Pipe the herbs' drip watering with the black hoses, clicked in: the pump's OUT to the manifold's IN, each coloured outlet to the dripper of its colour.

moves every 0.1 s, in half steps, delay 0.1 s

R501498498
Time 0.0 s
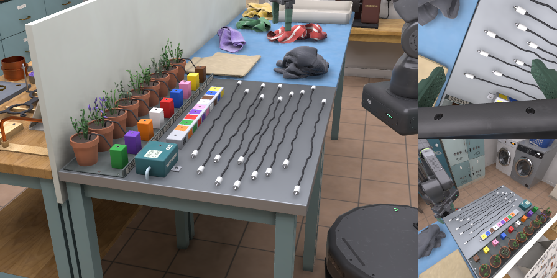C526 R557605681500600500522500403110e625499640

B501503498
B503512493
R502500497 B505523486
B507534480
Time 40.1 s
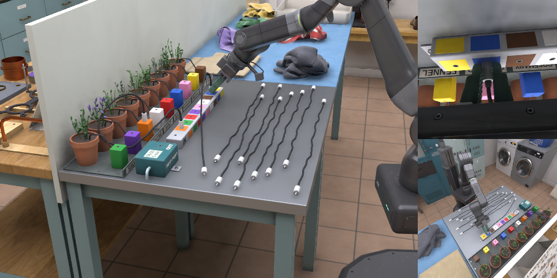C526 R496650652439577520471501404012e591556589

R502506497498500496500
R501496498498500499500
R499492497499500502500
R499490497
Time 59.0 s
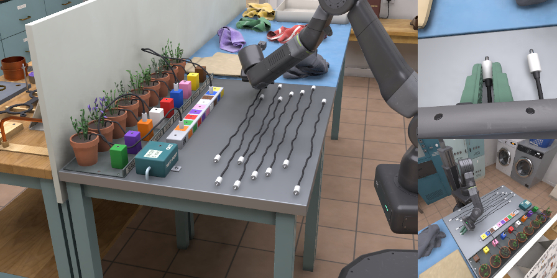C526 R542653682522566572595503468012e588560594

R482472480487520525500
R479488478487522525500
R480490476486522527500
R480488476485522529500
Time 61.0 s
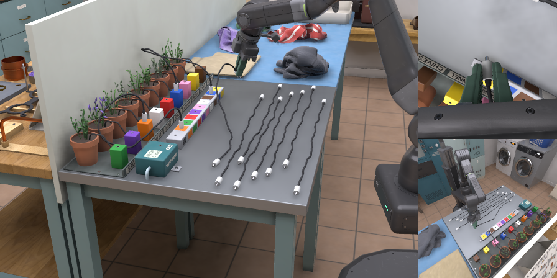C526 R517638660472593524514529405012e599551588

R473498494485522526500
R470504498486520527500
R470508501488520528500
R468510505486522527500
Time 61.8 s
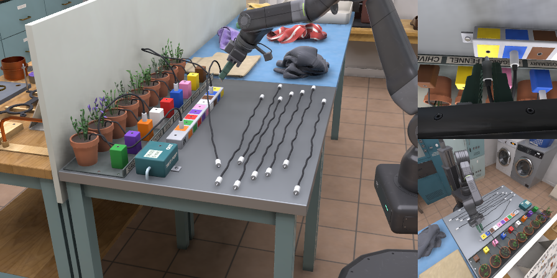C526 R503641661443580518476505403012e596554592

R477522506496508509500
R487514501
R498502499499500502500
hold
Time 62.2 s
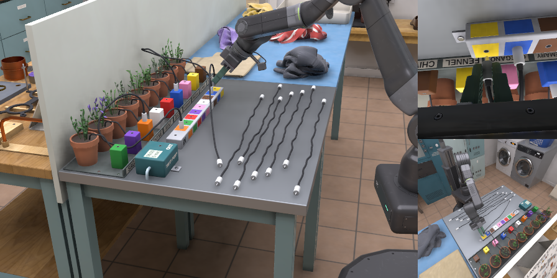C526 R499645662439577519471500404012e594556593

hold
hold
hold
hold
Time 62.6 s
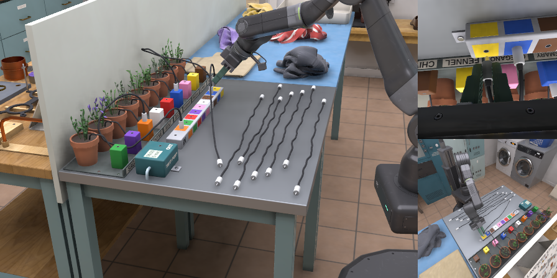C526 R499645662439577519471500404012e594556593

R501504498
R501508498
R501512498
R502514497501500498500
R502522497499500497500
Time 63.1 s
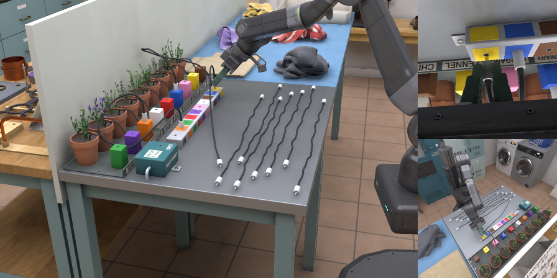C526 R499647662439577519471500404012e593557594

R502532497499500494500
R502542497497500493500
R502550497496500492500
R502544497
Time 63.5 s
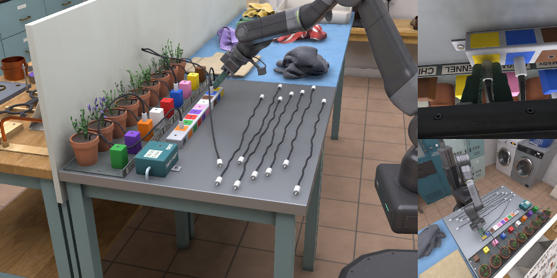C526 R499650662439577520471501404012e592558595

R502544497495500489500
R504542498
R505536496496500492500
R502516497498500496500
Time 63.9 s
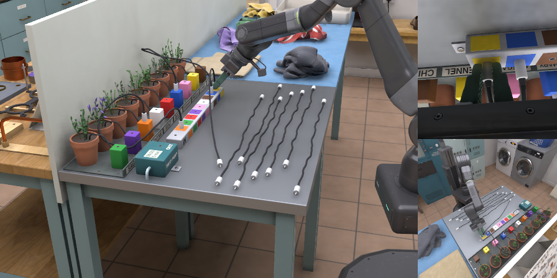C526 R499650662439577520470501404012e592558594

R502496497498500499500
R502492497499500502500
hold
R501490498
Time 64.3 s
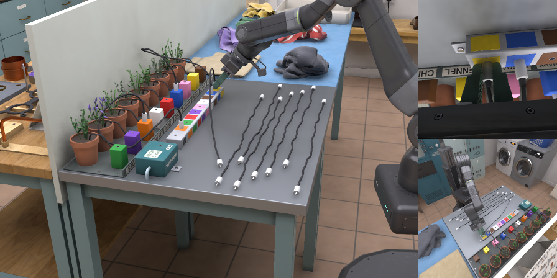C526 R499650662439577519470500405012e592557594

hold
R501490498502500501511
hold
hold
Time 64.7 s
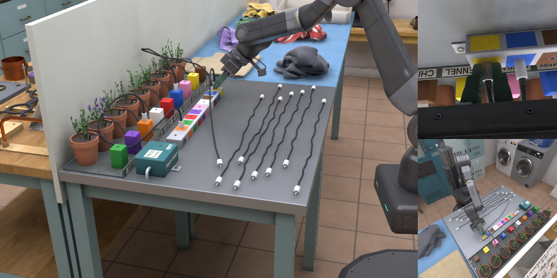C526 R499650662439577520470501405012e592557594

hold
hold
hold
R506500495
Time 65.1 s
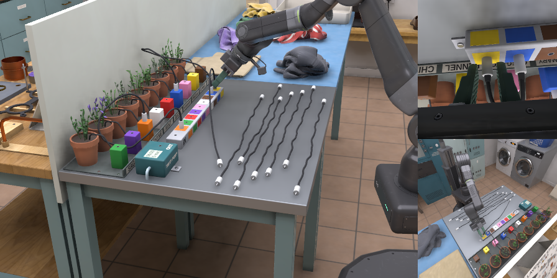C526 R499648662438576520470501405023e593557594

R528470488497500498500
R549436478493504495500
R553424469487510491500
R543432459479514485497
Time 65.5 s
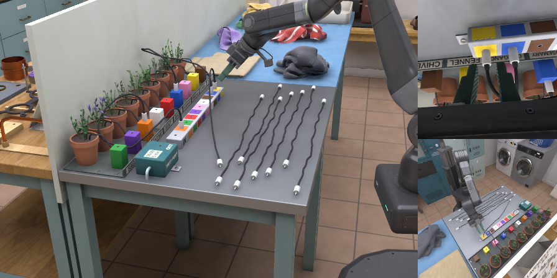C526 R507638658442579518467497406023e601551589

R533438455475518483500
R530444453475520480500
R523456445473518479500
R512472436473518479500
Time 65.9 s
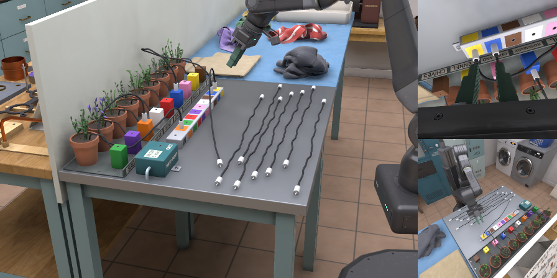C526 R513626648456589509453485413020e606547583

R499486427475518480500
R492498419474518482500
R490508416474520482500
R487510413474520482500
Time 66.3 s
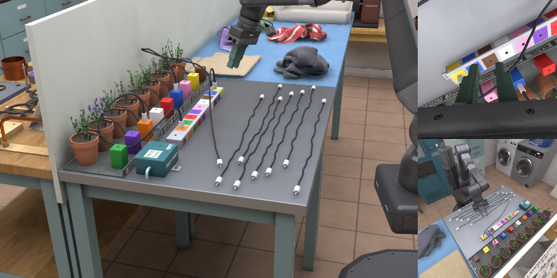C526 R512625631469595496438477425020e603547580

R483510411475518480500
R483510411473518479500
R485510412472518481500
R485508412474518482500
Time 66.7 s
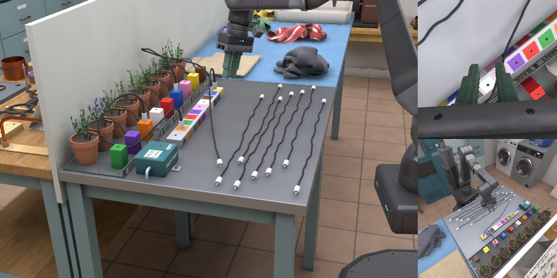C526 R508628612482596481425474440020e597550577

R485508412474518482500
R484508414474518482500
R484508414474518482500
R483508411474520482500
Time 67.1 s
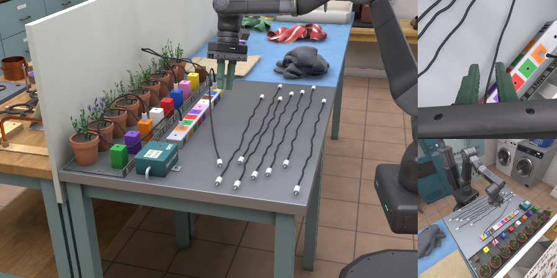C526 R505630593492593464414476456020e591552575

R484508414474520482500
R486512415474518482500
R489518417474518482500
R492524419474518482500
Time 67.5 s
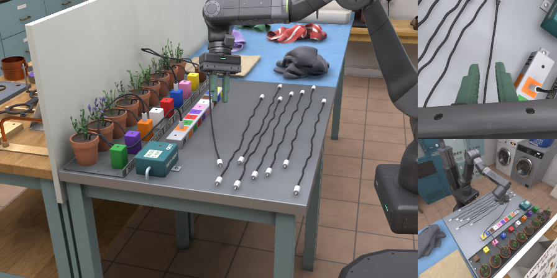C526 R501633574498585447405482474020e586555572

R496532425474520482500
R498538426474520482500
R500544430474518482500
R500546432475518483500
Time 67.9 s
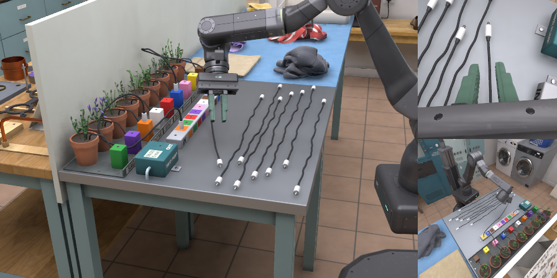C526 R500642558501573432401492490020e581559571

R503544436479516485500
R503538446485510490500
R503522468492506494500
hold
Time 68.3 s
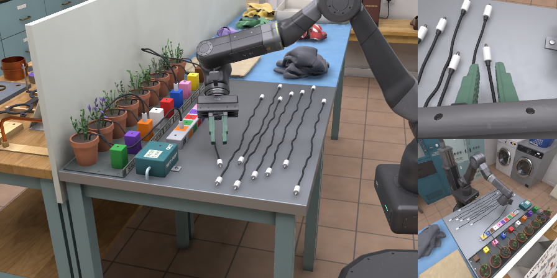C526 R501650547501565424400500499020e577562569

hold
R502498501
hold
hold
R500514476501492503500
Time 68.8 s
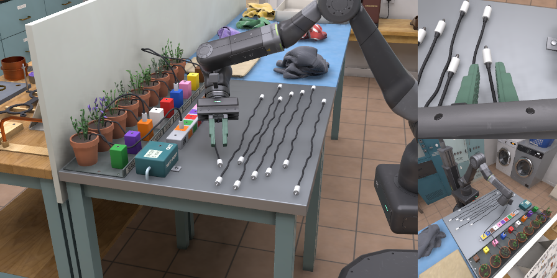C526 R501650547501564424400500500020e577562569

R498530453501488503500
R500536451500492500500
R501530467
R503520485
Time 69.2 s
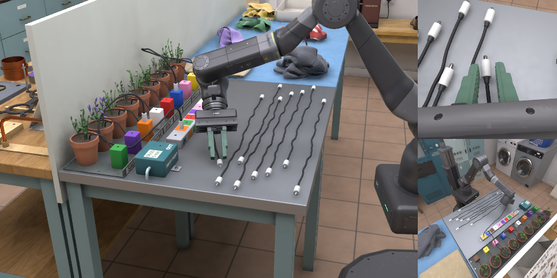C526 R500657538505564424400500494020e573565565

R502510497
hold
hold
R502502501500500500480
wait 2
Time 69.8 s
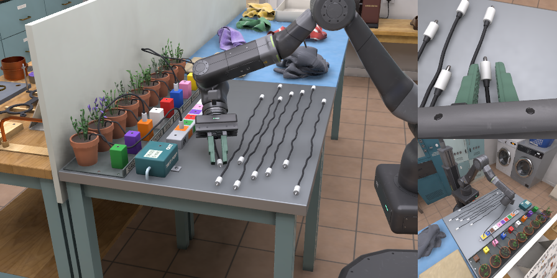C526 R500658538505564423400500494020e572565565

hold
hold
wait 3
R502462511508494506500
R502426528515488513500
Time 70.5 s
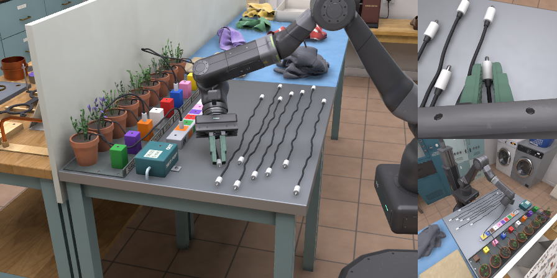C526 R500657538505565424400500493012e574564565

R504420558522484517500
R503442587524484519500
R501450600525482520500
R502452603525482520500
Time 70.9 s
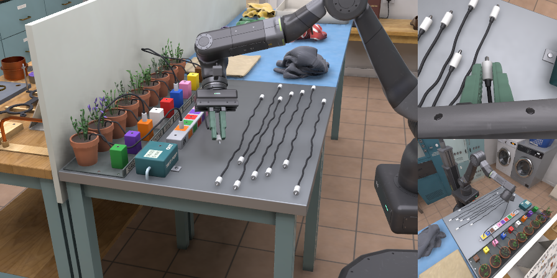C526 R501642553504577436403488481012e582558568

R502452603527482521500
R502454603527480521500
R502458603528482519500
R501462605526482518500
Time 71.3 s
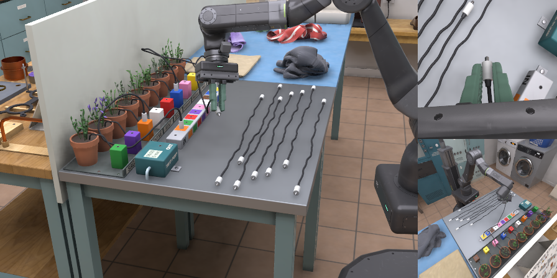C526 R500632575499588452409479464012e586555572

R501466605525482520500
R501472608525482520500
R500476609525482520500
R500480609525482520500
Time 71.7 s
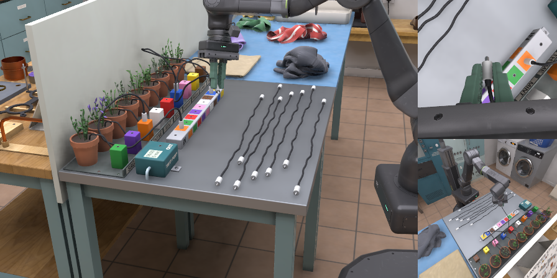C526 R500625599491595469419475448012e589554577

R499484611525484520500
R501488612525484520500
R501490612525482520500
R500490614525482520500
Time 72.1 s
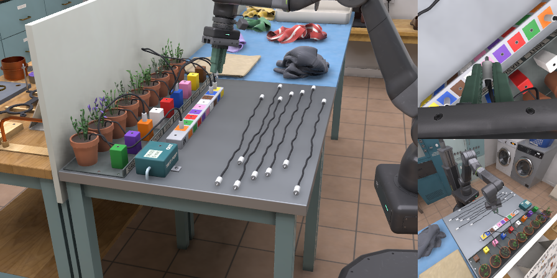C526 R500623624480597484430474433012e590555583

R498490613525484520500
R499490611525484520500
R499488611525484520500
R499490611525484520500
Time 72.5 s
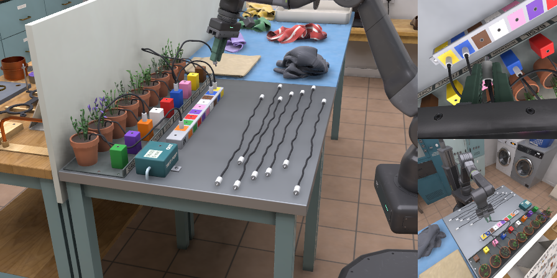C526 R499621649467594499444479420012e590557591

R495496606525484520500
R487502597525484520500
R470518579525484520500
R455536559525482520500
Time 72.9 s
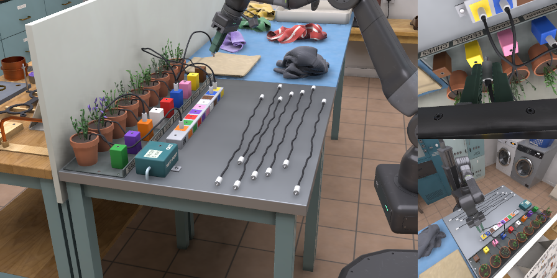C526 R497621671453588510457487411012e589562600

R440554539524482519500
R433564527522486517500
R443558516517490514500
R459544506509494508500
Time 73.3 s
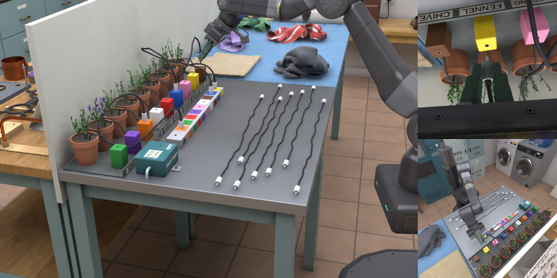C526 R484633680441578518469498405012e582570605

R480522501
R495506497502500501500
hold
R502498497
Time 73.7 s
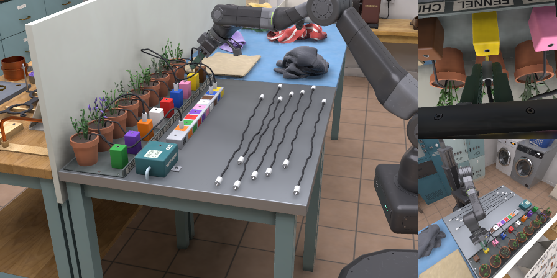C526 R480638681438576519471500404012e580572605

hold
hold
R502504497
R502510497498500499500
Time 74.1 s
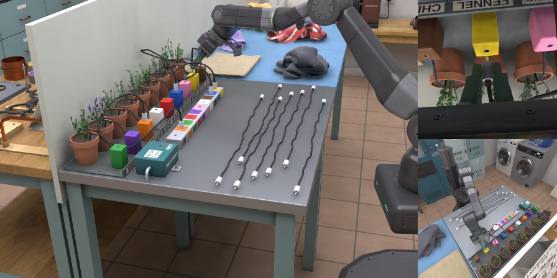C526 R480638681438576519471500404012e580572605

R502512497
R502514497499500497500
R502522497499500497500
R501532498499500494500
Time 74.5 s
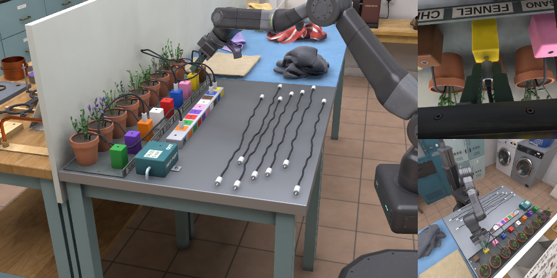C526 R480641681439577519471500404012e580573606

R501544498497500493500
R499554497497500491500
R499554497
hold
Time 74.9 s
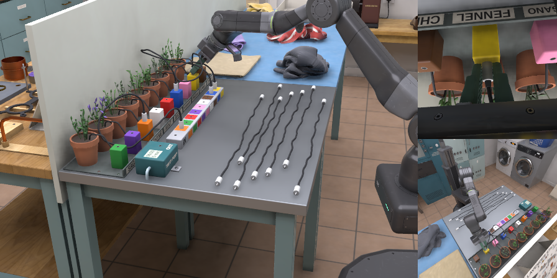C526 R480642681439577520471501404012e579574606

R502542497
R505540496494500491500
R505538496
R505534496
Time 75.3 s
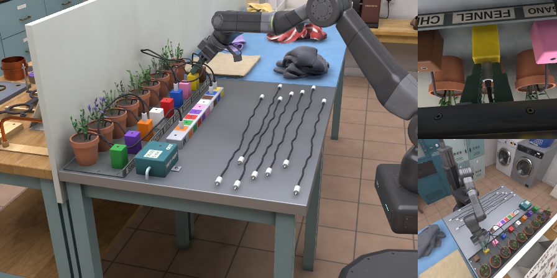C526 R480642681439576520470501404012e579573606

R502516497496500495500
R501498498497500501500
R501494498499500502500
hold
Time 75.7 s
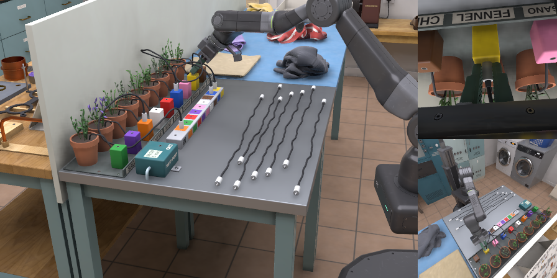C526 R480642681438577519471500404012e580573606

hold
R501492498499500502511
hold
R501494498502500501500
hold
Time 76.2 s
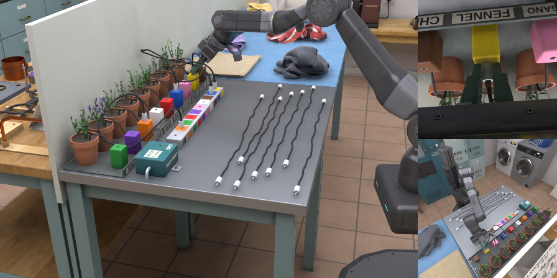C526 R480642681438577519471500404012e580573606

hold
R502498497
R506494495
R529466486498502499500
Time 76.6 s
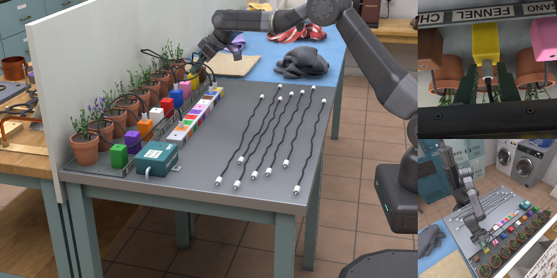C526 R480642681438576519471500404023e580572605

R554436474494504498500
R563422458486510493497
R557432445477518487500
R548448434473522486500
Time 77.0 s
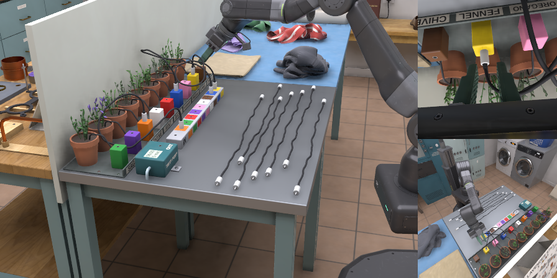C526 R491629674442580517465494407023e590561598

R540464423471522485500
R529482411471522485500
R520498400471522485500
R516506395472520484500
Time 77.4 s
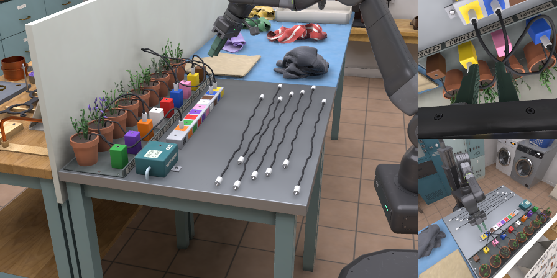C526 R498623657453588508448480417020e595554590

R513508393472520484500
R511510391471522485500
R513510393471522485500
R513508393473520486500
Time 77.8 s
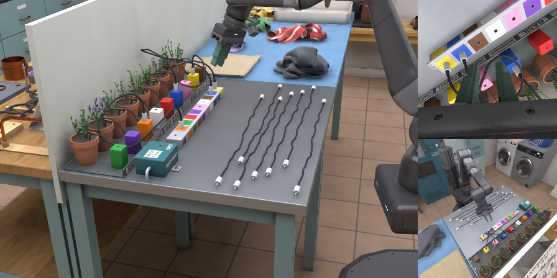C526 R501625634464593496433471432020e596551582

R513508393473520486500
R513508393471522485500
R513508393471522485500
R513508393473520486500
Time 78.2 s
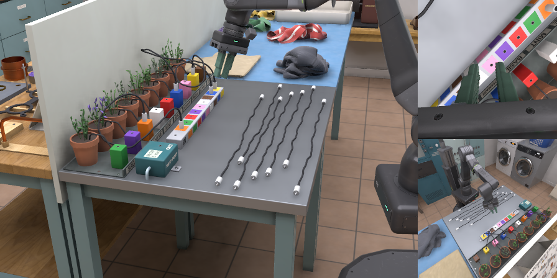C526 R504627611472594482420467450020e599549575

R513506393473520486500
R512506394471522485500
R512508394471522485500
R510506393470522487500
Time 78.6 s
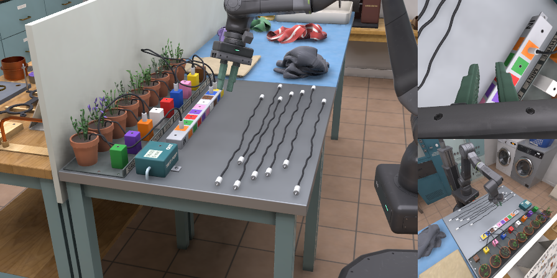C526 R506629588478592467410468471020e601547570

R510504393472522488500
R512506394473520486500
R510506393473520486500
R505512397471522485500
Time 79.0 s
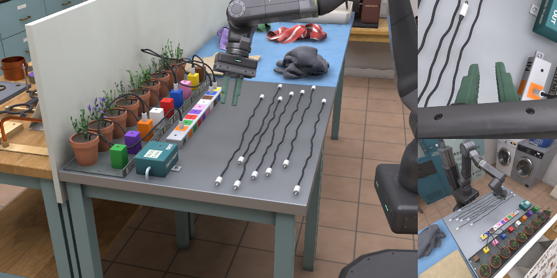C526 R508631564481585452404474493020e602546565

R503518400471522485500
R496528407472522488500
R489538413472522488500
R483548418471522485500
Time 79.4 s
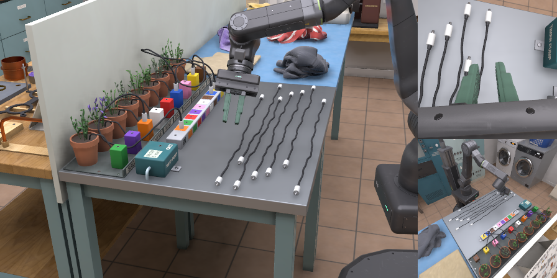C526 R508636543480576438402485514020e599547561

R478556422473520486500
R480554430478516490500
R484546443485512494500
R491526467492508497500
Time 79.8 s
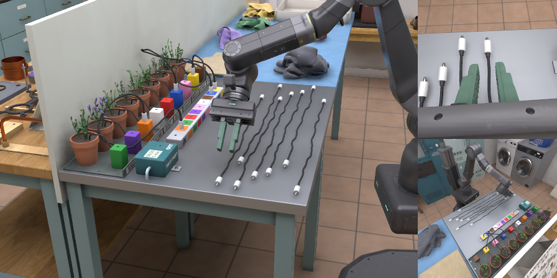C526 R503648526478566428404499528020e590552558

hold
R502498501
hold
hold
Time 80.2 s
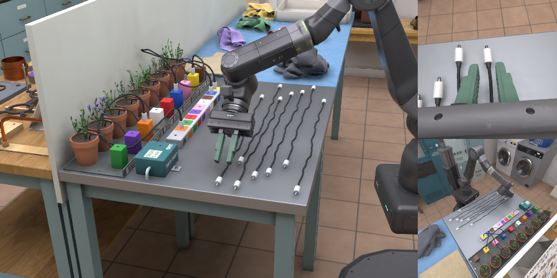C526 R502650524477565427405500531020e589552558

hold
hold
R501500503
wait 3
R494512474499494502500
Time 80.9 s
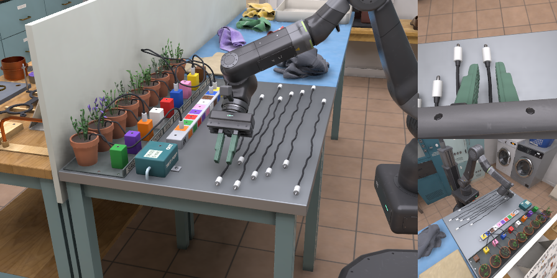C526 R502650524477565427405500531020e589552558

R487526452497490501500
R487534452
R493530468500498500500
R499518484
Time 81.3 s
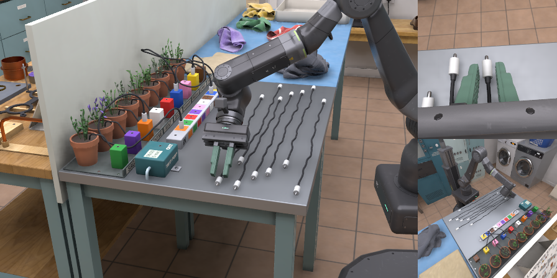C526 R500657515480564426403500526020e582557555

R501510496
hold
hold
R503500502500500500480
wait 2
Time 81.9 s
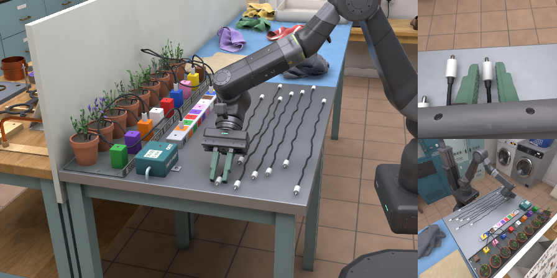C526 R499658514480564426403500526020e582557554

hold
R502500501
hold
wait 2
R501466503509494504500
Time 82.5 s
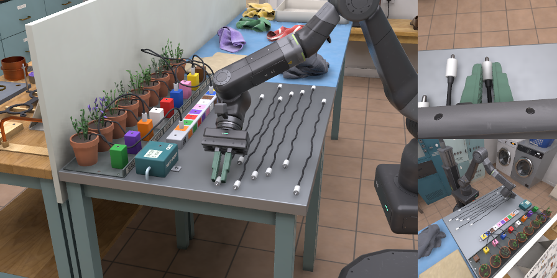C526 R499658515480564426403500526012e582557554

R498436506516488509500
R495442511521484512500
R488470518524480514500
R485484519527478514500
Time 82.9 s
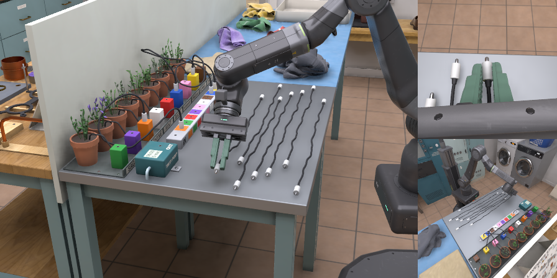C526 R498648516482571432402491516012e587554553

R486484520527478514500
R485484521526480515500
R485484521526480515500
R485484519526480515500
